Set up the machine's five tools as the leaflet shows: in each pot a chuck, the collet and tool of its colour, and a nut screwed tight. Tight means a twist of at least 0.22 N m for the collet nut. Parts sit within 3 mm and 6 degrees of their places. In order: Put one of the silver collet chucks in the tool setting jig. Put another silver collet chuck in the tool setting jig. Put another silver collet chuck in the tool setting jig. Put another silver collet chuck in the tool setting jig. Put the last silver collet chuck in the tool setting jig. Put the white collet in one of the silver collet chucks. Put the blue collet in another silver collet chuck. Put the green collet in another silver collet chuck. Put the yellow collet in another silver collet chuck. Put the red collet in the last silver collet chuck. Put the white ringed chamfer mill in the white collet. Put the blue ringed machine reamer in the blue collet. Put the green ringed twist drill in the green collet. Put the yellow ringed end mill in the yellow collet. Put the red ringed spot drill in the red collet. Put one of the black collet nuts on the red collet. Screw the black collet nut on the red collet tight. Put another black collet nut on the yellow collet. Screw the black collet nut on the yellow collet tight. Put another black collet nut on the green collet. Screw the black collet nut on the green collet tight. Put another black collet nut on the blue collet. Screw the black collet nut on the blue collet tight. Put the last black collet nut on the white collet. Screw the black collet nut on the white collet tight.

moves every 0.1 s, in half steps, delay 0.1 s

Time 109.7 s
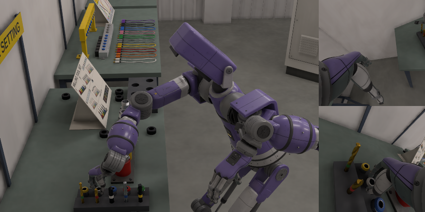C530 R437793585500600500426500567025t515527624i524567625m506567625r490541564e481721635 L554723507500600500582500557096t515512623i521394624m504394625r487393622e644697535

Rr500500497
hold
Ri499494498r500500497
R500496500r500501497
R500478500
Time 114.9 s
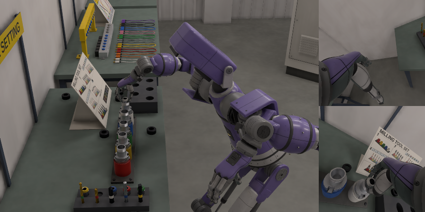C530 R454763723499600500402499520024t515527624i524566625m506567625r490543556e545729752 L554723507500600500582500557096t515512623i521394624m504394625r487393622e644697535

Rt500501500i500499500m500499500
Rt500499500i500501500m500501500
Rt500499500i500502500m500502500
Rt500499500i500503500m500503500
R500500500t500498500i500503500m500504501
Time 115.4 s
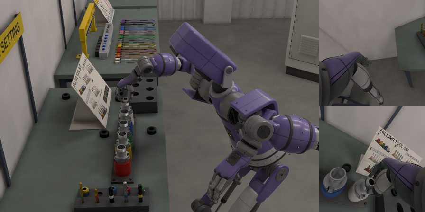C530 R454763723499600500402499520029t515525624i524569625m506568625r490543556e545729752 L554723507500600500582500557096t515512623i521394624m504394625r487393622e644697535

Rt500496500i500503500m500505501
Rm500506501
Ri500502500m500503500r500499503
Rr500499505
Rm500499500r500499505
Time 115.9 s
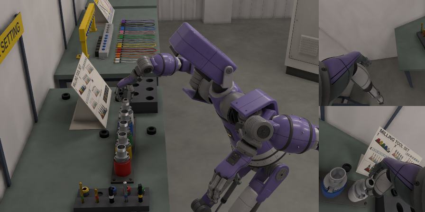C530 R454763723499600500402499520037t515521624i524572625m506574625r490542559e545729752 L554723507500600500582500557096t515512623i521394624m504394625r487393622e644697535

R500498500i500501500r500499506
R500486500t500495500i500505500m500503500r500499505
R500466500m500504500r500499504
R500452481500498500500
R499448451500494500500
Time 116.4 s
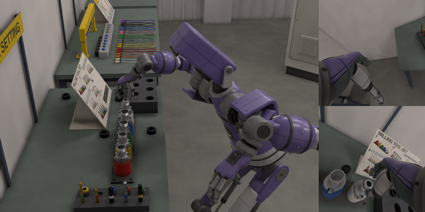C530 R454756721499600500402499520045t515517624i524577625m506577626r490540566e543727752 L554723507500600500582500557096t515512623i521394624m504394625r487393622e644697535

R497458421500490500500e447480499
R498472404500488500500e437476495
R497482395500486500500e431472492
R496488393500484500500e424466485
R497492392499484498500
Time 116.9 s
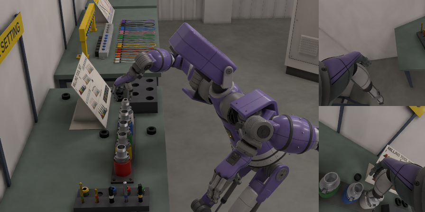C530 R453749696499600500400499508046t515516624i524577625m506577626r490540566e526720750 L554723507500600500582500557096t515512623i521394624m504394625r487393622e644698535

R497496392499484498500
R497500392500482500500
R497502392500482500500
R497504392500482500500
R497506392497480499500
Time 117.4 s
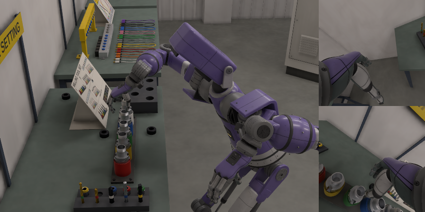C530 R453749667499600501400499493046t515516624i524577625m506577626r490540566e503708740 L554723507500600500582500557096t515512623i521394624m504394625r487393622e644697535

R497506392497480499500e427460438
R497508395500480500500e428462430
R497510395500480500500e433466422
R497516392498480501500e438476419
R497518392498482501500e443482415
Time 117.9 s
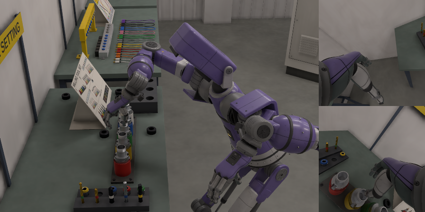C530 R452752638500600501403500474046t515516624i524577625m506577626r490540566e484698721 L554723507500600500582500557096t515512623i521394624m504394625r487393622e644698535

R497520392498482501500e449486409
R497522395500482500500
R496528398500482500500
R498534397498482501500
R497538402498484501500e475514416
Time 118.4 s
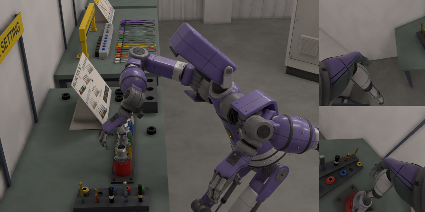C530 R452759610500600501409500459046t515516624i524577625m506577626r490540566e473698695 L554723507500600500582500557096t515512623i521394624m504394625r487393622e644698535

R498546404498484501500e479518411
R497556411498486501500e486528419
R496566424498486501500e490538433
R496572443498488501500e494542447
R499570465498492501500e497542466
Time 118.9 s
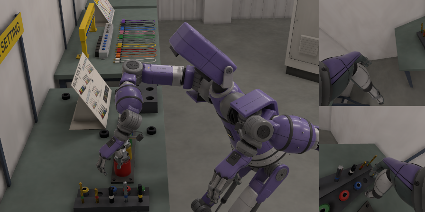C530 R452775588500600501415501447046t515516624i524577625m506577626r490540566e469706674 L554723507500600500582500557096t515512623i521394624m504394625r487393622e644698535

R499552487498496501500e499530484
R499534498
R498516501
hold
hold
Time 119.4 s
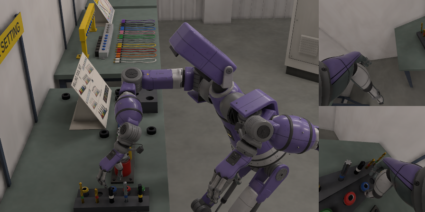C530 R451783586500600500416500445046t515516624i524577625m506577626r490540566e469710672 L554723507500600500582500557096t515512623i521394624m504394625r487393622e644697535

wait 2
R501512502t500502500i500499500m500499500
R501526502t500507499i500498499m500497499
R501538502t500504500i500498500m500497500
R500540500m500499500
R500534500t500505499i499497500m500497499r500500499
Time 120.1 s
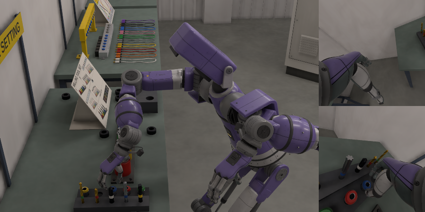C530 R452789586500600500416500445039t515521624i524576625m506575625r490540566e469715671 L554723507500600500582500557096t515512623i521394624m504394625r487393622e644697535

R500524500t500503500i500496500m500495500r500500501
R500514500t500504500i500495500
Ri500496501m500496501r500500501
Rt500503500i500496500m500495500
Rt500499500i500495500m500495500
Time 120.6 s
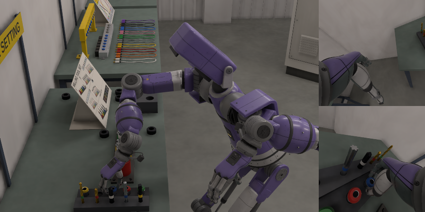C530 R452793586500600500416500445030t515524624i524570626m506569626r490540567e469717671 L554723507500600500582500557096t515512623i521394624m504394625r487393622e644697535

Ri500494500m500494500
Ri500495500m500500499
Ri500499500m500499500
Rt500507499i500498499m500497499r500500499
Rt501511498i499496498m500494498r500500497
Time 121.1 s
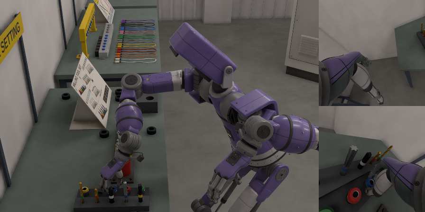C530 R452793586500600500416500445028t515523624i524566626m506566625r490540567e469717671 L554723507500600500582500557096t515512623i521394624m504394625r487393622e644697535

hold
Ri499495499r500500497
Rr500500497
Rt501510498r500500497
Rr500500497
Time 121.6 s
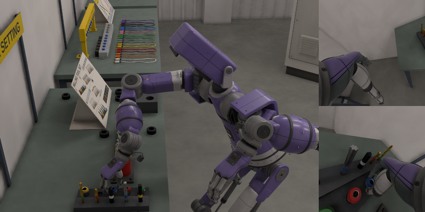C530 R452793586500600500416500445026t515524624i524565625m507565625r490540562e469717671 L554723507500600500582500557096t515512623i521394624m504394625r487393622e644697535

R500496500t501511498m499495499r500500497
R500476500
R499450503i499494499r500501497e498464511
R500422512t501511497i499494498m500494497e498446523
R502404522t501512497i499493498e501440531
